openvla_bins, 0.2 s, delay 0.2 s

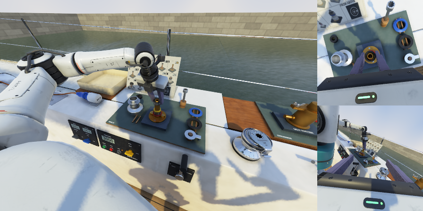R 355 225 72, -47 -52 72, 86 -46 22, 128. L -6 -27 559, 15 52 84, 89 29 -34, 41. Base. Head 33 40. Camera 493, 0 -76 -65

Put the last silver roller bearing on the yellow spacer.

128 128 128 128 128 128 255 128 138 136 128 128 128 69 128 128 128 128 128
